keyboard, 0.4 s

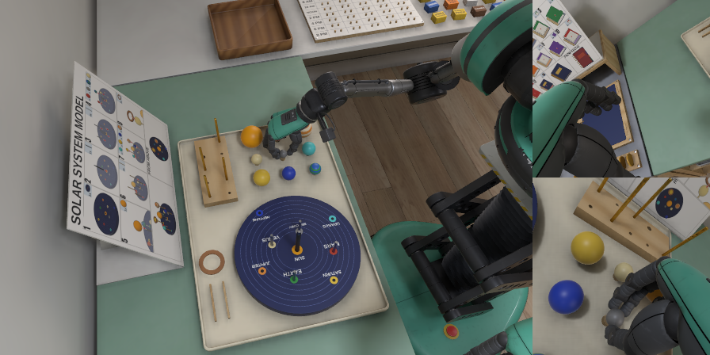R 27 876 644, 0 100 0, -100 0 -6, 16, tips 15 30 124, 24 60 126, 6 60 125, -10 40 64, -21 39 57. L 294 591 111, 0 100 0, 94 0 35, 96, tips 15 12 123, 21 -106 124, 4 -106 125, -12 -107 122, -28 -104 102. Base. Camera 911, -1 84 54, 100 2 0

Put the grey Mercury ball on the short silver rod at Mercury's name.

R> d3 r32 s15 q2 x15 ring 0 0 -2 little 0 1 -2
